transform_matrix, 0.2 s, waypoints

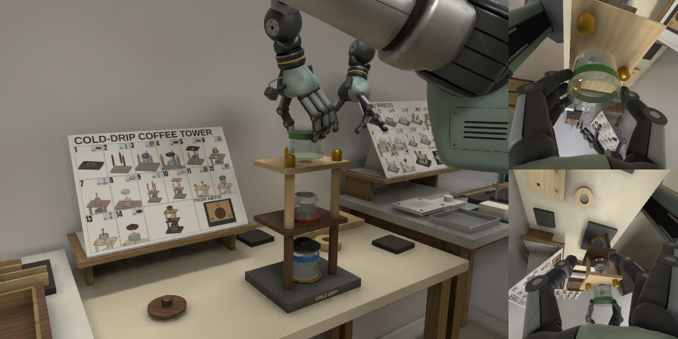R 426 -242 364, 0 37 -93, -100 0 0, 49, tips 0 -34 145, 23 101 131, 0 33 147, -23 102 129. L 405 42 382, -7 -33 -94, 98 -21 0, 73, tips 0 47 145, 23 -38 146, 0 -43 147, -23 -38 147. Base. Camera -13 815 466, 58 -79 -20, -81 -59 -1
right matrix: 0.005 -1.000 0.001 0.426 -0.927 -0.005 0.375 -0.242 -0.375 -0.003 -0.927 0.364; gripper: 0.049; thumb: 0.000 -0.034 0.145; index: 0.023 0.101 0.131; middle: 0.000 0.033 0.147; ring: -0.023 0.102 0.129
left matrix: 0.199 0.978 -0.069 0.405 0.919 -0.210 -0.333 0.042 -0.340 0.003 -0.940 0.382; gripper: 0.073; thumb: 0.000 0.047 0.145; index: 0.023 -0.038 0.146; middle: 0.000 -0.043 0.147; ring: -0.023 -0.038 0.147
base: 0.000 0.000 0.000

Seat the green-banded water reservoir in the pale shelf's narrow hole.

right matrix: 0.005 -1.000 0.001 0.426 -0.927 -0.005 0.374 -0.242 -0.374 -0.003 -0.927 0.364; index: 0.023 0.103 0.129; middle: 0.000 0.032 0.147; ring: -0.023 0.102 0.130
left matrix: 0.198 0.978 -0.069 0.405 0.919 -0.210 -0.333 0.043 -0.340 0.003 -0.940 0.377; gripper: 0.058; thumb: 0.000 0.029 0.143; index: 0.023 -0.028 0.145; middle: 0.000 -0.032 0.146; ring: -0.023 -0.028 0.146
